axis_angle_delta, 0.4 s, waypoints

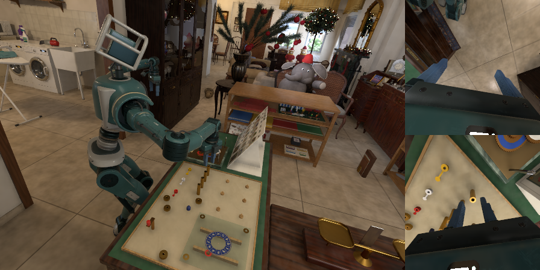R 371 -362 95, 2 0 -100, 98 19 2, 36. L 300 360 242, -1 0 -100, -9 100 0, 110. Base. Camera -107 -1097 714, 44 76 -47, 89 -46 9

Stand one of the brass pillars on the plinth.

right position: 0.1 0.1 -4.5; rotation: 0.56 0.49 -0.67 0.8
left position: 0.0 0.0 0.0
base: 0.0 0.0 0.0
